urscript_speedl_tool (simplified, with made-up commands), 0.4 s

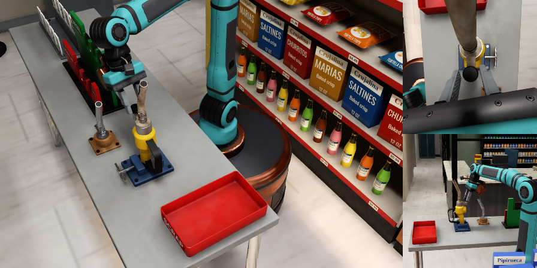R -200 753 941, 23 94 -26, -74 0 -67, 37. Camera 1789, -1 68 74, 100 1 0

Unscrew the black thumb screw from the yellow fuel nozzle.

speedl(in_tool([0.000, -0.002, 0.002, -0.60, -0.01, 1.64]), a=5)
rq_move(169)
